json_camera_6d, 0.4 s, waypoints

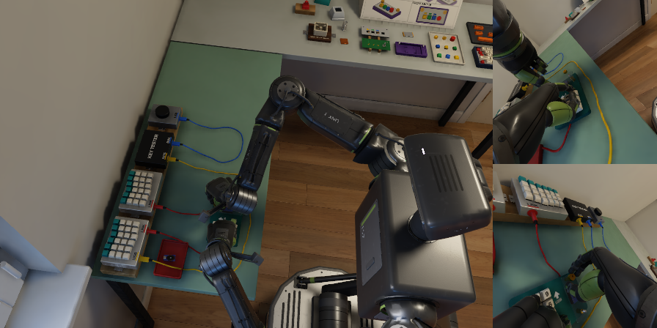R -89 121 1220, -5 52 85, -53 -74 42, 17, tips 17 31 124, 24 63 125, 6 65 125, -10 42 57, -22 41 52. L -56 232 1193, -3 46 89, -8 89 -46, 0, tips 33 -78 94, 28 -110 121, 6 -40 64, -10 -38 59, -22 -38 55. Base. Camera 1140, 4 -55 -84
{"right": {"position": [-0.089, 0.121, 1.220], "rotation": [-0.848, 0.428, -0.313, -0.528, -0.737, 0.422], "gripper": 0.017, "thumb": [0.017, 0.031, 0.124], "index": [0.024, 0.063, 0.125], "middle": [0.006, 0.065, 0.125], "ring": [-0.010, 0.042, 0.057], "little": [-0.022, 0.041, 0.052]}, "left": {"position": [-0.056, 0.232, 1.193], "rotation": [0.996, 0.090, -0.010, -0.085, 0.885, -0.458], "gripper": 0.000, "thumb": [0.033, -0.078, 0.094], "index": [0.028, -0.110, 0.121], "middle": [0.006, -0.040, 0.064], "ring": [-0.010, -0.038, 0.059], "little": [-0.022, -0.038, 0.055]}, "base": [0.000, 0.000, 0.000]}

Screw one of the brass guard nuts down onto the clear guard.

{"right": {"position": [-0.087, 0.119, 1.218], "rotation": [-0.054, 0.831, -0.554, -0.996, -0.081, -0.024], "gripper": 0.017, "thumb": [0.017, 0.031, 0.124], "index": [0.023, 0.061, 0.125], "middle": [0.006, 0.066, 0.125], "ring": [-0.010, 0.042, 0.057], "little": [-0.022, 0.040, 0.052]}, "left": {"position": [-0.057, 0.243, 1.203], "rotation": [0.996, 0.089, -0.007, -0.080, 0.853, -0.515], "gripper": 0.000, "thumb": [0.033, -0.079, 0.094], "index": [0.026, -0.091, 0.126], "middle": [0.006, -0.040, 0.064], "ring": [-0.010, -0.038, 0.059], "little": [-0.022, -0.038, 0.054]}, "base": [0.000, 0.000, 0.000]}
